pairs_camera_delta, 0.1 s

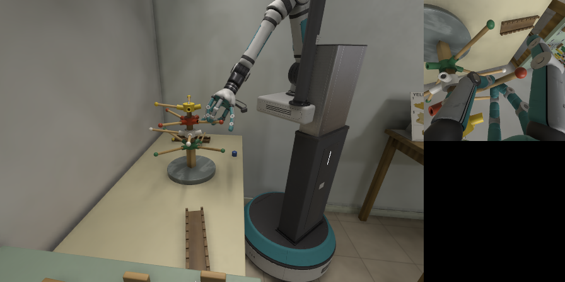R 1 -85 859, -50 86 -14, -57 -45 -69, 6, tips 0 -11 145, 89 -29 145, 6 9 145, -6 9 146, -90 -29 145. Base. Camera 576, 0 -91 -41

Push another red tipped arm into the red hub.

position x=-3 y=-1 z=+3 grip=+13 thumb thumb_x=+0 thumb_y=+29 thumb_z=-23 index index_x=+0 index_y=+0 index_z=+0 middle middle_x=-14 middle_y=-23 middle_z=-20 ring ring_x=+13 ring_y=-27 ring_z=-22 little little_x=+0 little_y=+0 little_z=+0 | base forward=+0 left=+0 turn_left=+0.0
